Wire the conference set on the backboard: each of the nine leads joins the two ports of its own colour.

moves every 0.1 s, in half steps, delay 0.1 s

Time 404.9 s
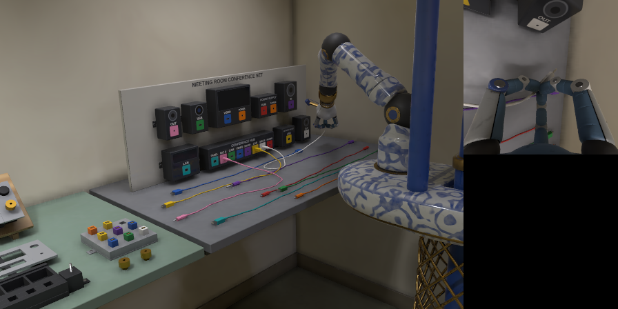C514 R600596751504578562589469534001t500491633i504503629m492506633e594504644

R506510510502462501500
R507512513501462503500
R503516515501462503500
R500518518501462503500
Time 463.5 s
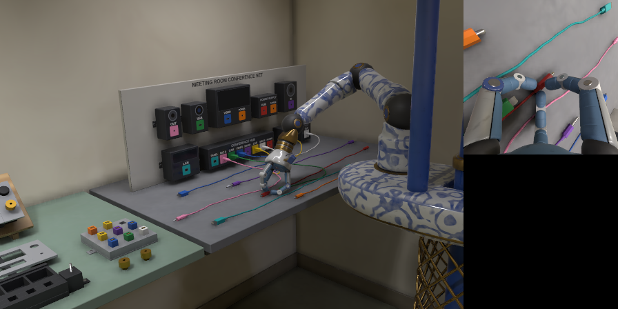C514 R523619605461581456408471527012t500486633i512507633m488507633e614534664

Rt500504500i496497500
Rt500503498i495497497m505497497
R498506499i494497496m504497496
Rt500503496
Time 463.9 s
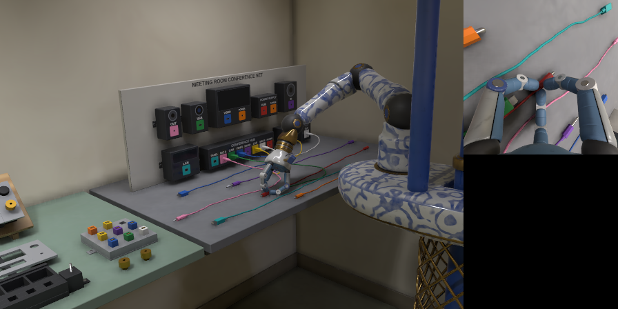C514 R523619605461581456408471527009t500488634i511506633m490506633e614534664

Ri497498499
hold
R500502500i500500501
R500496500
R502488501
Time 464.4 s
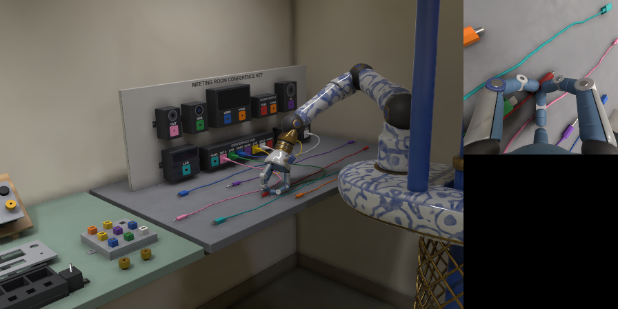C514 R523619605461581456408471527006t500488632i509505630m491506632e614534664

R506480506m503496496
R509476509t500504498i498499500m505495496
R508472511i497498500m505495496
R508474511t500505497i496498499m506495495
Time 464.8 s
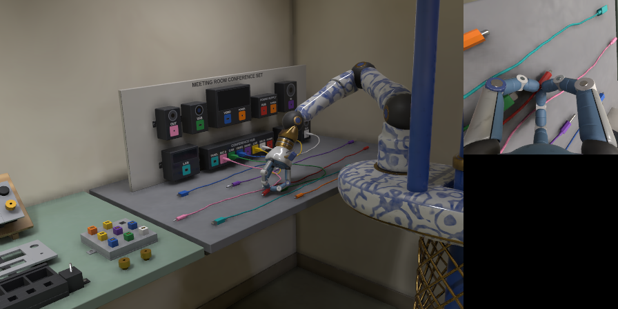C514 R525615607461581456408471527006t500488632i509505631m491506632e618532664

R507478508t500506497i494496496m507496495
R505484507i493496495m508495494
Rt500507496m509494493
R500498500i494497496m510493493
